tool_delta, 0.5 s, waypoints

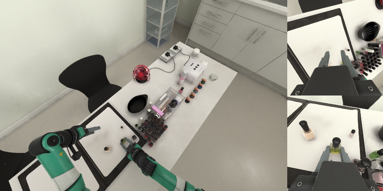R -125 737 49, -61 64 46, 60 0 80, 29. L -268 608 99, 23 91 33, 81 -37 45, 34. Base. Camera 763, 0 89 46, 100 0 0

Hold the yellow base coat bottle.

R557510537485499492471 L500500501 B500500500
